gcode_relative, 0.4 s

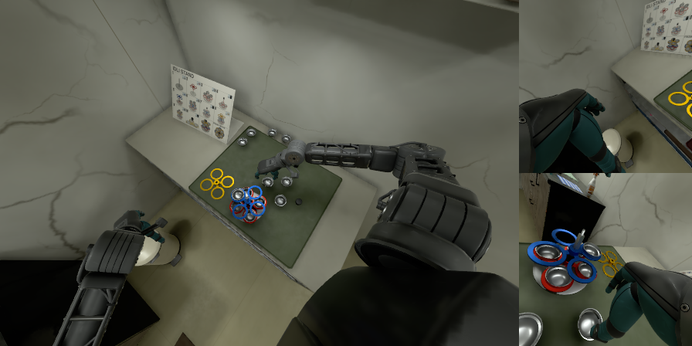R 403 -336 937, 0 1 -100, 78 63 1, 42, tips 15 7 124, 14 86 125, 6 44 74, -10 40 66. L 526 102 1107, 0 0 -100, -100 0 0, 96, tips 15 12 123, 21 -106 124, 4 -106 125, -13 -107 122. Base. Camera 201 -48 1673, 29 -35 -89, -76 -65 0

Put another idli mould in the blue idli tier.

T1 G91 G1 X-3.5 Y-10.8 Z-28.5 A-0.1 B0.4 C-1.8 S42.7
